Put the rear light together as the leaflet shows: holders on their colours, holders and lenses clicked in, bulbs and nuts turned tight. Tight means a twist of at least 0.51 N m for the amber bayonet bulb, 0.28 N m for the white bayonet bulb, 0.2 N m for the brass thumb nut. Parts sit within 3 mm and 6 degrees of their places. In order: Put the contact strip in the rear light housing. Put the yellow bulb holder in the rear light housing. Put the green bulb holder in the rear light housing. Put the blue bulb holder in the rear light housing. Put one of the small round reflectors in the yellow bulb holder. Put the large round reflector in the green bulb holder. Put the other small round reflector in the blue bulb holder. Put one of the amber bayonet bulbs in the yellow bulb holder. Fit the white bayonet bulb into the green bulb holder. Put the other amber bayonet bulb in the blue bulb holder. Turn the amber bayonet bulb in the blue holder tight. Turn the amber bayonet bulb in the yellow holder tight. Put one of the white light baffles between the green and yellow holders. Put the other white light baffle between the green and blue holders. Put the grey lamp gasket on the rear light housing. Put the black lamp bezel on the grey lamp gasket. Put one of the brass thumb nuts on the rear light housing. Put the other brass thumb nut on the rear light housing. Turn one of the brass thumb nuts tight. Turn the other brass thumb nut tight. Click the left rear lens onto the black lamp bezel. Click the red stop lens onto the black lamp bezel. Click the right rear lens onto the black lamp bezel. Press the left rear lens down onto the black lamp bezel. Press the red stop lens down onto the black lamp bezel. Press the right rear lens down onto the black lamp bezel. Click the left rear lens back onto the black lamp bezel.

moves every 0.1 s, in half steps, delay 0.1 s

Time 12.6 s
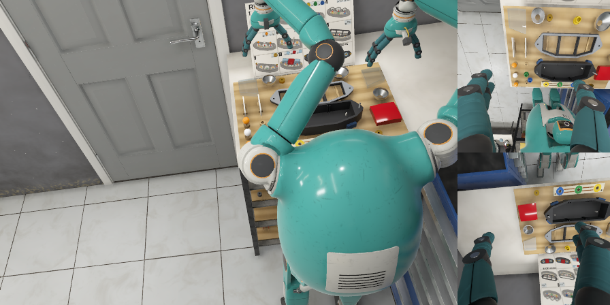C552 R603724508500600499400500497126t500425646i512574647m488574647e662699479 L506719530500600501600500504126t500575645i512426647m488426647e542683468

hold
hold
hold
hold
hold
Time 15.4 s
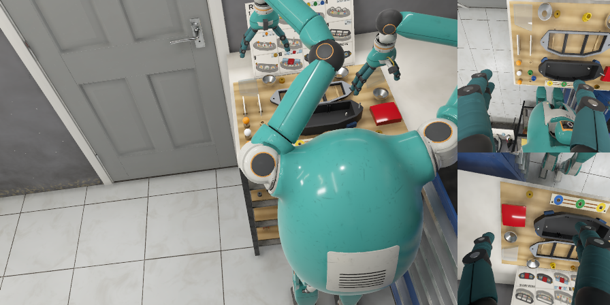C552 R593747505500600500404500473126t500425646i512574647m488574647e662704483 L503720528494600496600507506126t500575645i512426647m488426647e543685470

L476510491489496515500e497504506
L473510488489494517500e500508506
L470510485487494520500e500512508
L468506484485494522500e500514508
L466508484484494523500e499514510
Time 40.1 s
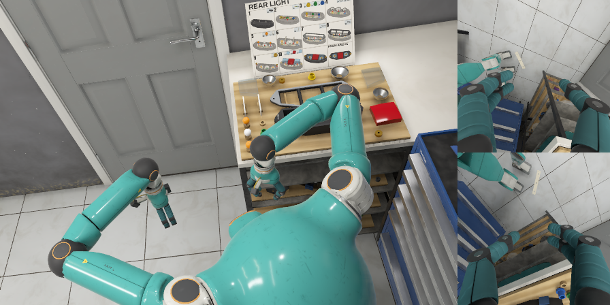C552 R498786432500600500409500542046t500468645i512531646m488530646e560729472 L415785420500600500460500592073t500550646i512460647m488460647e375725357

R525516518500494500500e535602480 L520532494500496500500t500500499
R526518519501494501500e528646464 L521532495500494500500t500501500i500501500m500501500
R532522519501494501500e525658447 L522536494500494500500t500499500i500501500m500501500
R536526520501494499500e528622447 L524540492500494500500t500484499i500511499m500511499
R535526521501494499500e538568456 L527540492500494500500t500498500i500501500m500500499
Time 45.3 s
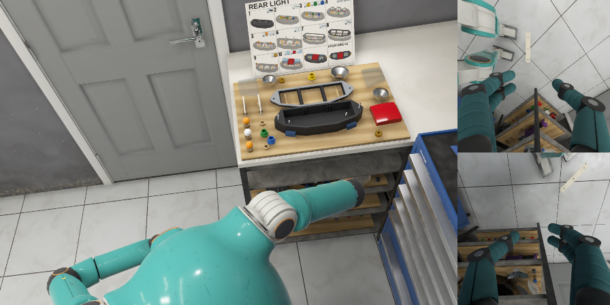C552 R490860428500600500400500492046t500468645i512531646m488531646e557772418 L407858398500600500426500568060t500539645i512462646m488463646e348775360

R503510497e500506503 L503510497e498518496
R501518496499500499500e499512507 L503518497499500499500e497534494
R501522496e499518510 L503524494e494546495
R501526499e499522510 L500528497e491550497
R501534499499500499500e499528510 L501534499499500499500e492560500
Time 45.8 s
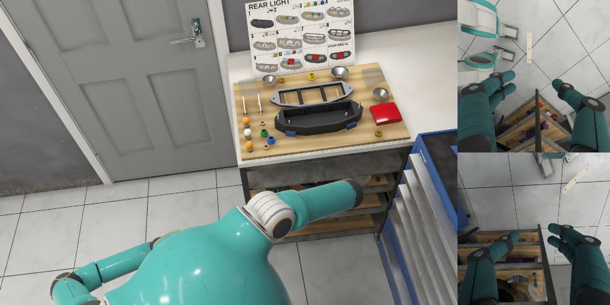C552 R491865427501600499400501492046t500468645i512531646m488531646e557775418 L408863397501600499426501568060t500539645i512462646m488463646e348782359

R500538500e500534511 L500538500e492566500
R500542503e499536510 L499542501e494568500
R500548503e499540507 L499546501e497568497
R500550500e497542506 L499550501e500566497
R499542501e499538507 L499542501e499560499
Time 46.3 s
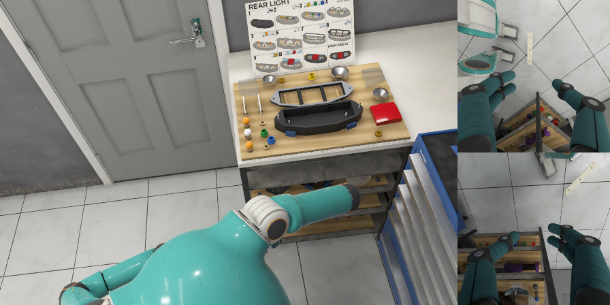C552 R491877426502600499400502492046t500468645i512531646m488531646e557784421 L408875397501600498426502567060t500539645i512462646m488463646e346800358

R499536501e502534507 L499536501501500501500e497556500
R499540501e500536506 L500540500e499556499
R499542501501500501500e499538504 L500540503e501554499
R499538501e502536504 L500536503e500550500
R499538501e500536503 L500538500e499550499
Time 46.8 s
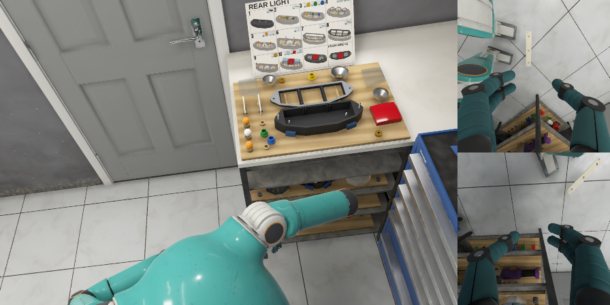C552 R491888427501600499400501492046t500468645i512531646m488531646e556795423 L408886397501600499426501567060t500539645i512462646m488463646e346816357

R500538500e499536504 L499538501e500550497
R500538500e499536504 L499538501e500548497
R499538501e500536503 L499538501e500546497
R499538501e500536503 L500538500e500546497
R500542500e499538501 L500540500e503548497
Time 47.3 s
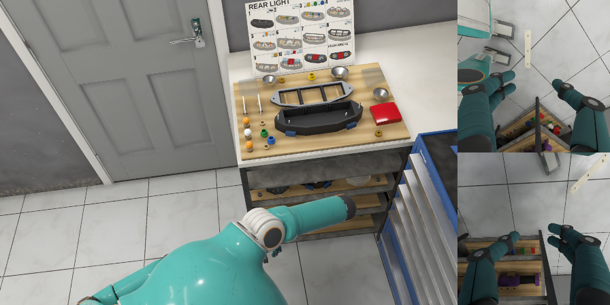C552 R490899427501600499400501492046t500468645i512531646m488531646e556805424 L408897397501600499426501567060t500539645i512462646m488463646e346829357

R501540501e499536501 L499540501501500501500e501546496
R500540500e499536501 L500540500e501546496
R499538501e499536501 L500540500e500544497
R500540500e499536501 L500540500e501544499
R500540500e499536501 L499538501e500544497
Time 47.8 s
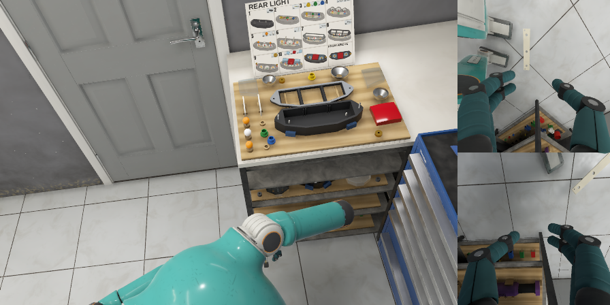C552 R491910427501600499400501492046t500468645i512531646m488531646e556815424 L408908397500600499426501567060t500539645i512462646m488463646e346842356

R500540500e499536501 L500538500e500546497
R499538501e500536503 L500540500e500546497
R500538500e499534504 L500540500e501546499
R500538500e499534504 L500538500e501546499
R500538500e500536503 L500538500e500546497
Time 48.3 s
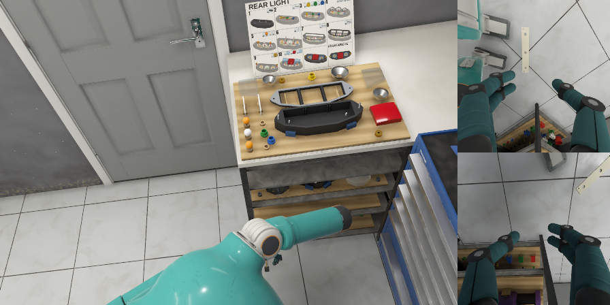C552 R491921427501600499400501492046t500468645i512531646m488531646e555825425 L408919398500600499426501567060t500539645i512462646m488463646e346854355

R499542501e499538501 L500542500e500548497
R500542500e500538503 L500542500e500548500
R500540500e499538504 L500540500e500550500
R500540500e499538504 L499540501e501552499
R500540500e499536504 L500540500e500552500
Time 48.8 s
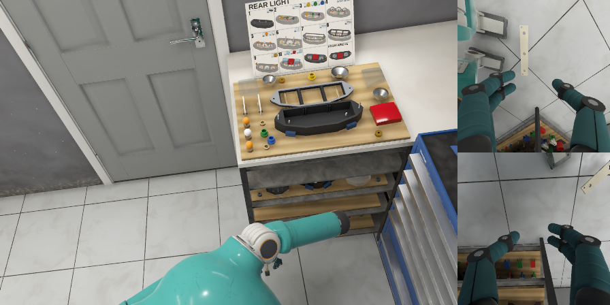C552 R490932427501600499400501492046t500468645i512531646m488531646e555836426 L407930398500600499426501568060t500539645i512462646m488463646e346867355

R500542500e499538504 L500542500e500552500
R500542500e499538504 L499542501e500552500
R500540500e500536506 L500538500e500552500
R500540500e500536506 L500538500e500554500
R499538501e500536506 L499540501e500554500
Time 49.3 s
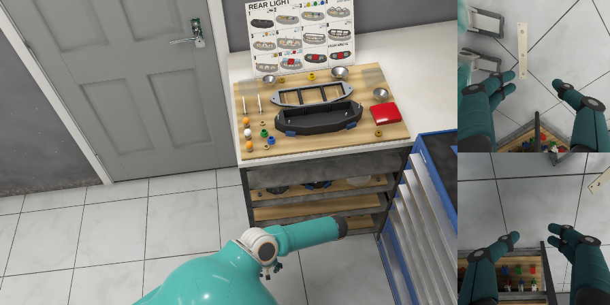C552 R490943427501600499400501492046t500468645i512531646m488531646e554846427 L407941398500600500426501568060t500539645i512462646m488463646e346882355

R499540501e499538504 L500540500e500554500
R500540500e499536504 L501538501e501552501
R500538500501502501500e499534504 L500538500e503552500
R500536503e500534506 L499538501e501552499
R500534503e500534506 L499534501e501552499
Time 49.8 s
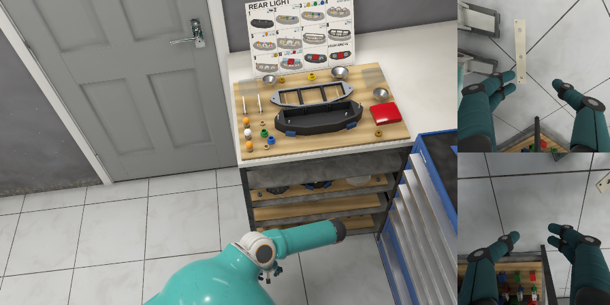C552 R490954427500600500400500493046t500468645i512531646m488531646e554856429 L407952398500600499426501567060t500539645i512462646m488463646e347896355

R500530500e499530507 L499528501e501552501
R500522500e500522506 L500520500501500501500e503540500
R500516500e500516503 L500516500e506526497
R500510500 L501510501e505514494
Le504506496
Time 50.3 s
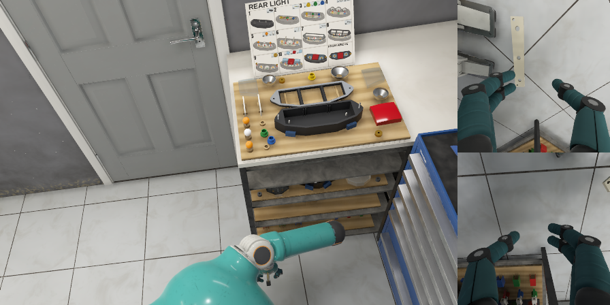C552 R490960428500600500400500493046t500468645i512531646m488531646e554863430 L407958398500600500426500568060t500539645i512462646m488463646e347908354

L500502500
hold
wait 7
Le495498506
Le478484529
Le465468549
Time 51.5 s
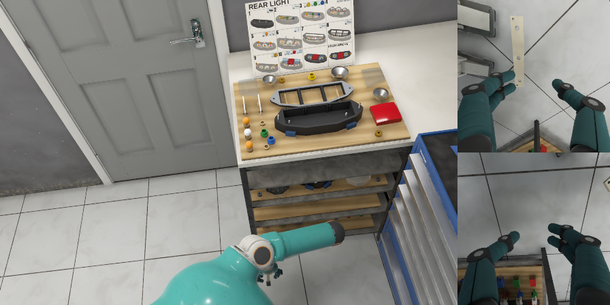C552 R490960428500600500400500493046t500468645i512531646m488531646e554864430 L407958398500600500426500567060t500539645i512462646m488463646e347908354

Le462460558
Le465458561
Le470456562
Le475454562
L499500499e481452561
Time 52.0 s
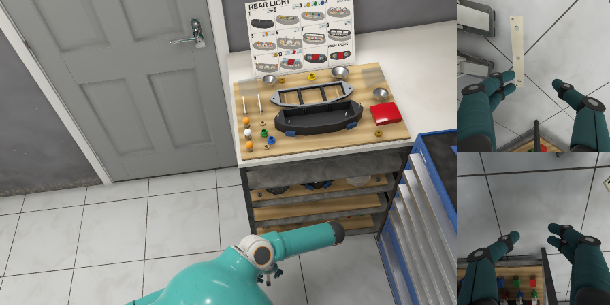C552 R490960428500600500400500493046t500468645i512531646m488531646e554864430 L407958398500600501426499567060t500539645i512462646m488463646e339898370

Le485450563
Le492446564
L501504499t500496500i500504500m500504500e499450559
L507522493t500495500i500505500m500505500e511472541
L512544487t500495500e519506512
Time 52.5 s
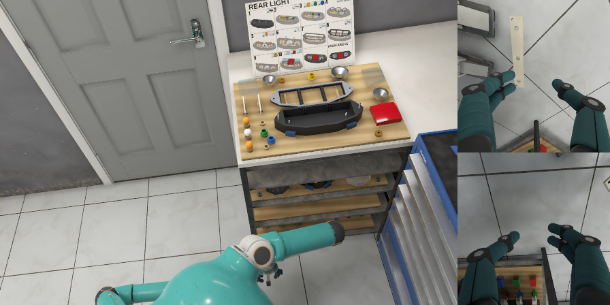C552 R490960428500600500400500493046t500468645i512531646m488531646e554864431 L407958398500600501426500567059t500538645i512463646m488463646e335885387

L519562482t500495500i500505500m500505500e527532489
L525576477500498500500i500503500m500503500e533544479
L525580474t500487497i500510498m500510498e536546476
L523578475t500497500i500503500m500502500e535542475
L522568479t500490498i500508499m500508499e533536476
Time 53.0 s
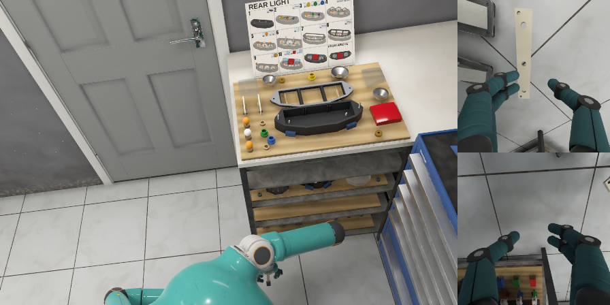C552 R490960428500600500400500493046t500468645i512531646m488531646e554864431 L412976393500600500425500567043t500530645i512470646m488470646e343892385

L516552485t500505501i500497501m500497501e526526481
L508528491t500505501e512514490
L503508497
hold
L500500500
